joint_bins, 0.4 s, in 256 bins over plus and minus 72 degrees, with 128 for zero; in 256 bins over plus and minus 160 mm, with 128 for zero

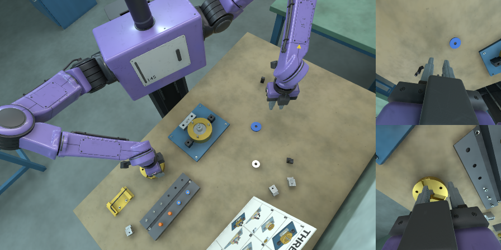R joints 131 41 29 130 -67 -56 -2, 377 -200 44, 0 1 -100, 100 -7 0, 48. L joints 162 50 7 126 -46 -68 30, 401 311 134, 0 1 -100, -45 -89 -1, 25. Torso joints 785. Base. Camera 678 -67 898, -44 6 -90, 43 89 -15

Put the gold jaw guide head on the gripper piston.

122 124 127 125 122 132 131 131 128 128 128 128 128 128 128 68 128 128 128 128
